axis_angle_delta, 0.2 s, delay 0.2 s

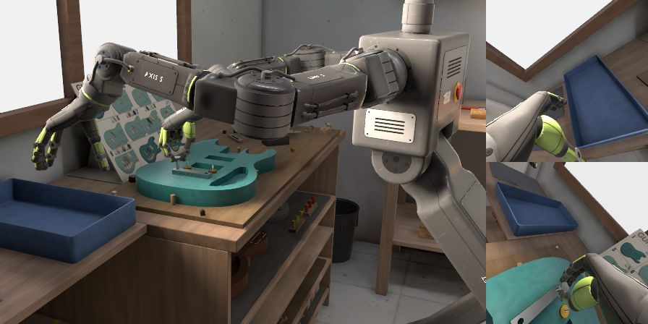R 536 213 102, 3 2 -100, 75 65 4, 11, tips 15 33 125, 24 60 125, 6 60 126, -10 43 56, -22 42 51. L 482 579 184, -1 0 -100, -92 -39 0, 96, tips 15 12 123, 21 -106 124, 4 -106 125, -13 -107 122, -28 -104 102. Base. Camera -333 1240 496, 52 -80 -29, -84 -55 1

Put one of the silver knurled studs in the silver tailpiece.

right position: -0.1 0.0 -0.2; gripper: 0.0; thumb: 0.0 1.2 -0.4; index: -0.1 -0.6 -0.2; middle: 0.0 -0.6 -0.2; ring: 0.0 0.0 0.0; little: 0.0 0.0 0.0
left position: 0.0 0.0 0.0; rotation: 1.00 0.02 0.05 0.1
base: 0.0 0.0 0.0
